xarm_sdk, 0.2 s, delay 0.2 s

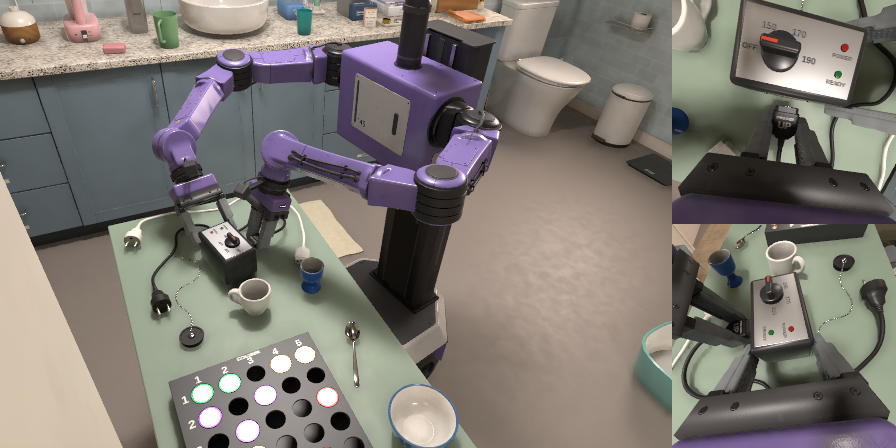R 604 12 52, -1 74 -67, 100 2 0, 76. L 525 66 39, 31 1 -95, 4 -100 0, 33. Base. Camera 925 791 742, -51 -59 -62, -79 61 6
right.set_servo_cartesian([603.8, 11.5, 52.5, 179.9, -48.0, 91.1])
right.set_gripper_position(686)
left.set_servo_cartesian([525.1, 66.1, 38.7, 179.7, -18.0, 2.4])
left.set_gripper_position(297)
base.move(0.0, 0.0, 0.0)

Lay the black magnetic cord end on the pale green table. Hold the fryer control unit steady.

right.set_servo_cartesian([603.3, 12.0, 51.4, 179.9, -48.0, 91.2])
right.set_gripper_position(590)
left.set_servo_cartesian([501.3, 40.3, 34.8, 179.7, -18.1, 18.6])
left.set_gripper_position(209)
